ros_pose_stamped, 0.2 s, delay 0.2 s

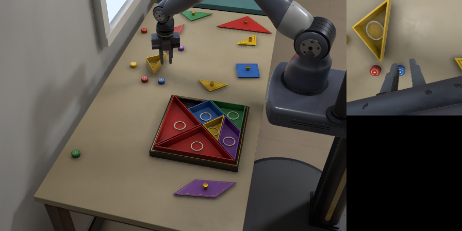R 603 -103 81, 0 1 -100, -93 -38 0, 24. Base. Camera 164 1215 1075, 22 -70 -68, -96 -28 -2
pose: {position: {x: 0.6030, y: -0.1027, z: 0.0806}, orientation: {x: -0.831, y: 0.557, z: 0.002, w: 0.002}}
gripper: {position: 0.0241}
base: {forward: 0.0000, left: 0.0000, turn_left: 0.000}

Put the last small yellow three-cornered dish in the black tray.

pose: {position: {x: 0.6448, y: -0.1465, z: 0.0730}, orientation: {x: -0.682, y: 0.731, z: -0.002, w: -0.003}}
base: {forward: 0.0000, left: 0.0002, turn_left: 0.000}
